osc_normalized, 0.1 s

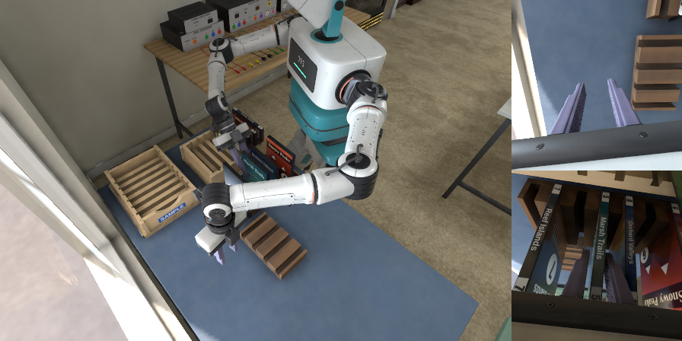R 377 147 885, -25 63 -73, -93 -37 0, 25. L 538 440 928, 0 0 -100, -85 -52 0, 38. Base. Camera 565 794 1693, -20 -61 -77, -95 32 -1

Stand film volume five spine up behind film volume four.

[0.000, 0.000, 0.000, 0.000, 0.000, 0.000, 0.85, 0.000, 0.000, 0.000, 0.000, 0.000, 0.000, 0.41, 0.000, 0.000, 0.000]
